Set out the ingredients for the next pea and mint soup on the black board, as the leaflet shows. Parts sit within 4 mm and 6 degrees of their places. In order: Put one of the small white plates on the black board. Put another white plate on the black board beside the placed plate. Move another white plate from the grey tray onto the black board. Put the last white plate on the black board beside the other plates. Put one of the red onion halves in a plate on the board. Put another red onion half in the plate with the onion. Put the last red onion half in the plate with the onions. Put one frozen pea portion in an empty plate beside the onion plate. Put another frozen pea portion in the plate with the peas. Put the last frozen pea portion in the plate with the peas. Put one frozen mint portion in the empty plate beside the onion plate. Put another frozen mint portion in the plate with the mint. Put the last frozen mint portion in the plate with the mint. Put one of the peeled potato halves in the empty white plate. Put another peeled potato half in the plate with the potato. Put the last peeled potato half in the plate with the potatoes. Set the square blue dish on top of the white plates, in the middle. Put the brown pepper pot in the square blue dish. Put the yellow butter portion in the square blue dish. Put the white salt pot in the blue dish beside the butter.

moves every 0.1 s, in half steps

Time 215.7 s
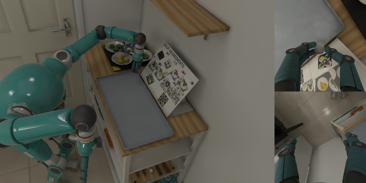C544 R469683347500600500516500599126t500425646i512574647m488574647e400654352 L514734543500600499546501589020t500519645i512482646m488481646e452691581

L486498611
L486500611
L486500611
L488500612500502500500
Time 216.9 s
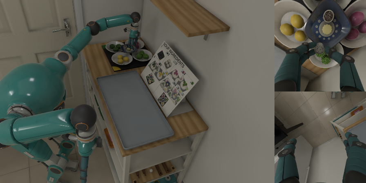C544 R469683347500600500516500599126t500425646i512574647m488574647e400654352 L507734614500600500548500588020t500519645i512482646m488481646e437689591

L494500549
L497500527t500497499i500501500m500503499
hold
hold
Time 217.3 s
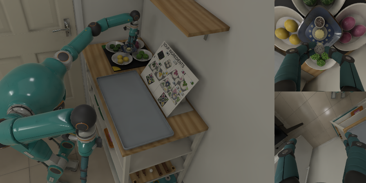C544 R469683347500600500516500599126t500425646i512574647m488574647e400654352 L506734619500600500548500588020t500519645i512482646m488481646e439690590

hold
L499520502
L501538503
L501542503
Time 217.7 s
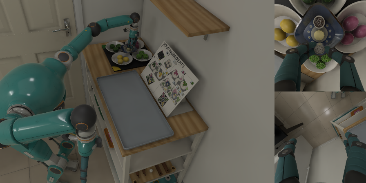C544 R469683347500600500516500599126t500425646i512574647m488574647e400654352 L506739619499600500548500588020t500519645i512482646m488481646e438691591

L502534501
L500518500
hold
L500500500
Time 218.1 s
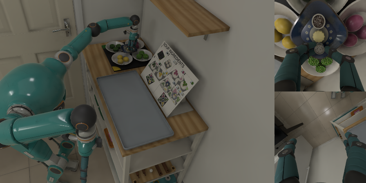C544 R469683347500600500516500599126t500425646i512574647m488574647e400654352 L506742619500600500548500588020t500519645i512482646m488481646e438692591

hold
Lt500498500
Lt500499500i500501500m500501500
Lt500501500i500499500m500499500
